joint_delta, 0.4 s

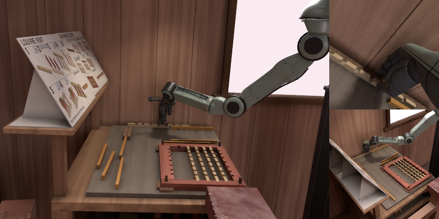R joints 31 39 62 -40 -76 62, 632 -487 64, 0 -17 -99, -3 -98 17, 17, tips 19 38 149, 31 74 151, 8 74 150, -13 48 80. Torso joints 602. Base. Camera 764 1267 592, -8 -96 -26, -100 7 5

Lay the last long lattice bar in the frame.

R499498465493527525501t500499500i500500500m500501500r500500499 B500500500
